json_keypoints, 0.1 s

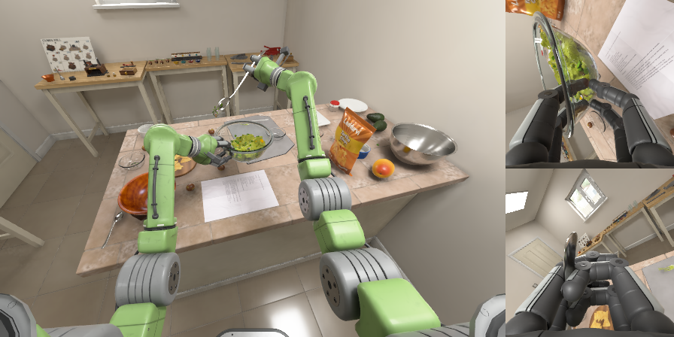R 848 19 433, 79 61 0, 45 -59 -67, 0, tips 20 26 116, 18 -12 78, -18 -15 81, -18 19 115. L 644 96 198, 57 -52 -64, -47 44 -77, 0, tips 19 5 145, 18 -10 147, -18 -11 147, -18 8 146. Base. Head 0 45. Camera 119 0 647, 71 0 -71, 0 -100 0
{"right": {"points": [753.3, -54.6, 433.3, 843.7, 24.7, 439.6, 852.7, 13.0, 426.1], "thumb": [20.5, 25.9, 115.9], "index": [18.4, -11.7, 77.8], "middle": [-18.4, -14.9, 80.7], "ring": [-18.4, 18.6, 114.8]}, "left": {"points": [576.3, 158.1, 275.6, 639.6, 100.7, 190.8, 649.0, 91.9, 206.1], "thumb": [18.7, 4.7, 145.1], "index": [18.4, -10.4, 146.9], "middle": [-18.4, -11.1, 146.5], "ring": [-18.4, 7.7, 146.5]}, "base": [0.0, 0.0, 0.000], "head": [0.000, 0.780]}

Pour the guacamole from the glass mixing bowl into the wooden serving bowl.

{"right": {"points": [752.0, -54.0, 433.9, 842.7, 25.0, 440.3, 851.7, 13.2, 426.9], "thumb": [19.7, 32.3, 106.2], "index": [18.4, -16.7, 78.9], "middle": [-18.4, -17.4, 86.1], "ring": [-18.4, 25.6, 101.9]}, "left": {"points": [560.2, 199.5, 280.3, 629.5, 143.8, 199.1, 639.1, 136.2, 215.0], "thumb": [18.4, -23.8, 125.6], "index": [18.4, 33.3, 114.3], "middle": [-18.4, 30.7, 115.7], "ring": [-18.4, -34.2, 114.0]}}
